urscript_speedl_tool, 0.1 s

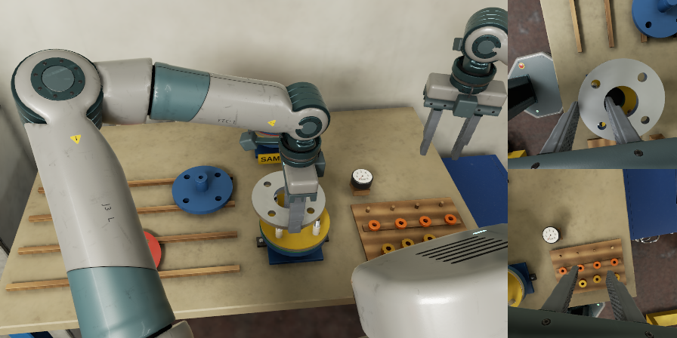R 377 626 643, 0 100 0, 97 0 -23, 51. L 70 682 520, -1 100 -1, -9 1 100, 47. Camera 1688, -1 73 69, 100 1 0

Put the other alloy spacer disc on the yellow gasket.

speedl(in_tool([0.000, 0.000, 0.000, 0.00, 0.00, 0.00]), a=5) # right
rq_move(154) # right
speedl(in_tool([-0.004, -0.002, 0.004, 0.00, 0.00, 0.00]), a=5) # left
rq_move(196) # left
